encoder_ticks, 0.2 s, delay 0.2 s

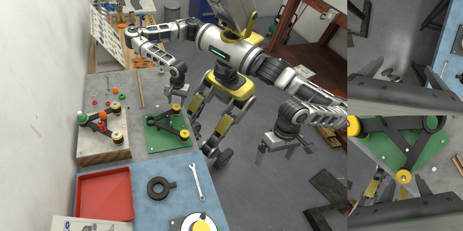R joints 90 28 -95 126 -93 86 68, 305 -59 105, 0 0 -100, 50 -87 0, 52. L joints 133 98 -113 129 -98 109 -92, 303 434 208, 13 22 -97, 87 -50 0, 110. Torso joints 324. Base. Camera 793 411 836, -45 -44 -78, -73 68 3
3072,2371,964,3477,988,3024,2817,52,3560,3166,761,3513,936,3286,1000,110,324,0,0,2048

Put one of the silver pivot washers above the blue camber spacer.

3092,2583,985,3551,1018,3046,2678,52,3560,3167,761,3513,936,3285,1000,110,324,0,0,2048
